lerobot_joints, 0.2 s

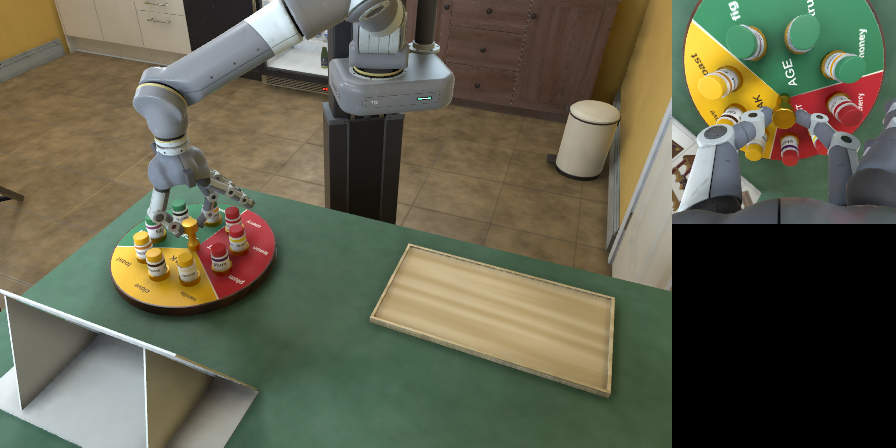R joints 15 60 -59 92 36 74 133, 416 -482 95, 0 0 -100, -44 90 0, 26, tips 0 -26 175, 30 125 156, 0 23 177, -30 126 155. Torso joints 820. Base. Camera 1351 -338 769, -78 14 -60, 18 98 -1
{"j1.pos": 15.1, "j2.pos": 59.8, "j3.pos": -59.2, "j4.pos": 92.0, "j5.pos": 36.3, "j6.pos": 73.7, "j7.pos": 132.8, "grip.pos": 17, "thumb_x.pos": 0.0, "thumb_y.pos": -25.8, "thumb_z.pos": 175.4, "index_x.pos": 30.3, "index_y.pos": 125.0, "index_z.pos": 155.7, "middle_x.pos": 0.0, "middle_y.pos": 23.3, "middle_z.pos": 176.9, "ring_x.pos": -30.3, "ring_y.pos": 125.8, "ring_z.pos": 155.3, "t1.pos": 819.8, "forward.pos": 0.0, "left.pos": 0.0, "turn_left.pos": 0.0}

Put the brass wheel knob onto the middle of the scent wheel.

{"j1.pos": 15.0, "j2.pos": 59.8, "j3.pos": -59.0, "j4.pos": 92.2, "j5.pos": 36.4, "j6.pos": 73.4, "j7.pos": 132.4, "grip.pos": 7, "thumb_x.pos": 0.0, "thumb_y.pos": -2.8, "thumb_z.pos": 166.4, "index_x.pos": 30.3, "index_y.pos": 125.0, "index_z.pos": 156.7, "middle_x.pos": 0.0, "middle_y.pos": -10.8, "middle_z.pos": 160.9, "ring_x.pos": -30.3, "ring_y.pos": 125.8, "ring_z.pos": 156.0, "t1.pos": 819.6, "forward.pos": -0.1, "left.pos": 0.0, "turn_left.pos": 0.0}
